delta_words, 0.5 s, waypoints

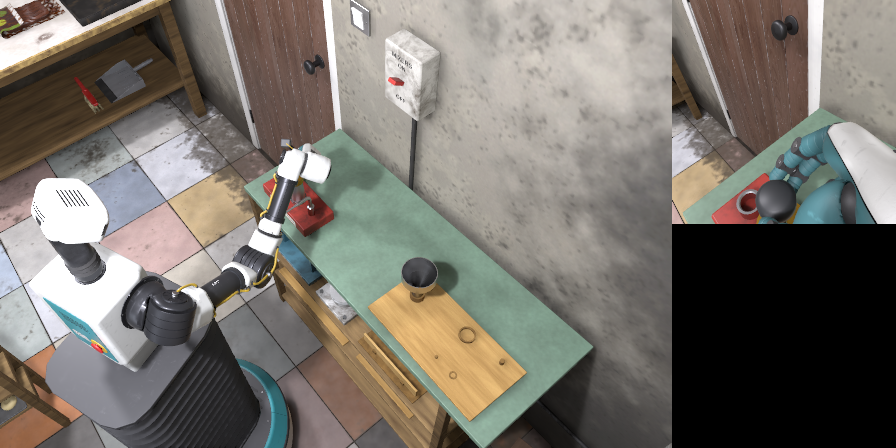R -220 1280 1162, -60 76 23, 39 3 92, 27, tips 17 25 124, 25 68 126, 6 66 125, -10 43 56, -22 42 51. Base. Camera 1496, -6 81 59, 100 7 0

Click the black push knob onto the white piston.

R left 1 up 1 tipaway 0 open 4t500496500i500503500m500503500r500500500l500500500 B500500500
